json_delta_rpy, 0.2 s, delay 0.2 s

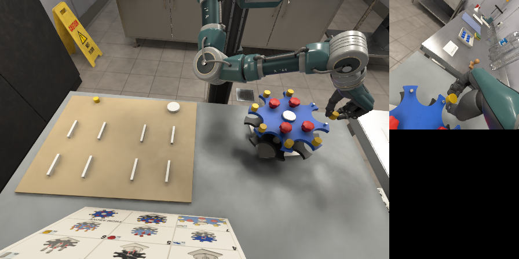R 512 140 189, 0 -1 -100, 27 96 -1, 14, tips 15 31 124, 24 58 126, 6 60 125, -10 42 56, -22 42 51. Base. Camera 808 -357 611, -58 13 -81, 17 98 4

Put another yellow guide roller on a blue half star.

{"arm": {"position": {"x": 0.1, "y": 0.0, "z": -0.6}, "grip": 0.00}}
